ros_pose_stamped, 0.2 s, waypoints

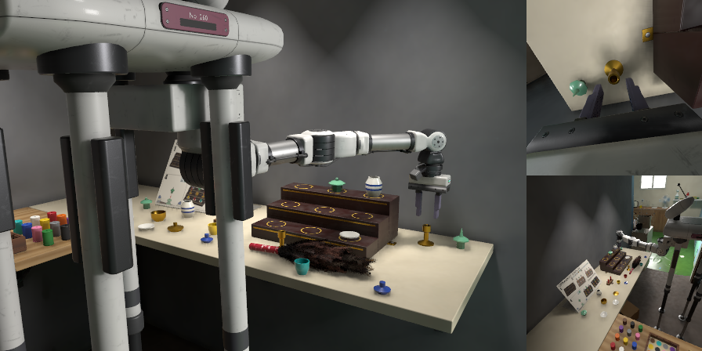R 869 -316 100, 0 0 -100, 1 100 0, 41. Base. Camera -481 -642 485, 81 56 -20, 57 -82 -2
pose: {position: {x: 0.8693, y: -0.3157, z: 0.1002}, orientation: {x: 0.006, y: 1.000, z: 0.001, w: 0.002}}
gripper: {position: 0.0406}
base: {forward: 0.0000, left: 0.0000, turn_left: 0.000}

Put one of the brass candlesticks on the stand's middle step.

pose: {position: {x: 0.8689, y: -0.3160, z: 0.0927}, orientation: {x: 0.006, y: 1.000, z: 0.001, w: 0.003}}
base: {forward: -0.0001, left: 0.0002, turn_left: 0.000}
